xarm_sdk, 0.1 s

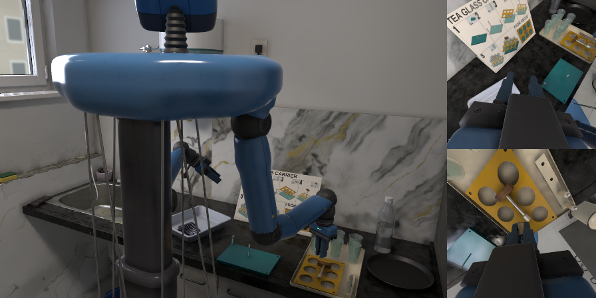R 446 -375 116, 0 -1 -100, -48 -88 0, 12. L 566 151 294, 48 -58 -65, -83 -54 -13, 35. Base. Camera -803 -589 810, 86 45 -23, 47 -89 2
right.set_servo_cartesian([446.4, -375.1, 115.9, 179.7, -0.1, -28.8])
right.set_gripper_position(107)
left.set_servo_cartesian([566.0, 151.1, 293.7, -168.4, -48.2, -65.7])
left.set_gripper_position(315)
base.move(0.0, 0.0, 0.0)

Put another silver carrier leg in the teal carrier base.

right.set_servo_cartesian([436.0, -322.6, 114.6, 180.0, 0.0, -28.8])
right.set_gripper_position(0)
left.set_servo_cartesian([565.9, 150.7, 293.8, -168.4, -48.2, -65.7])
base.move(-0.1, 0.0, 0.0)
